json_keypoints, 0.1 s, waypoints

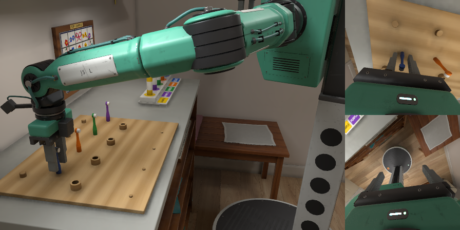R 302 -156 337, 0 0 -100, 0 -100 0, 110. L 414 758 42, 0 0 -100, 38 -92 0, 31. Base. Camera -154 1152 426, 49 -79 -38, -85 -53 2
{"right": {"points": [302.4, -156.0, 456.5, 302.2, -91.2, 336.4, 302.2, -221.2, 336.7]}, "left": {"points": [414.1, 758.5, 162.1, 423.3, 734.8, 42.1, 404.1, 781.6, 42.1]}, "base": [0.0, 0.0, 0.000]}

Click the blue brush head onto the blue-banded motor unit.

{"right": {"points": [302.1, -157.0, 456.5, 301.9, -92.1, 336.4, 301.9, -222.1, 336.5]}, "left": {"points": [413.9, 758.3, 154.0, 423.6, 734.7, 34.0, 404.1, 782.1, 34.0]}, "base": [0.0, -0.2, 0.000]}
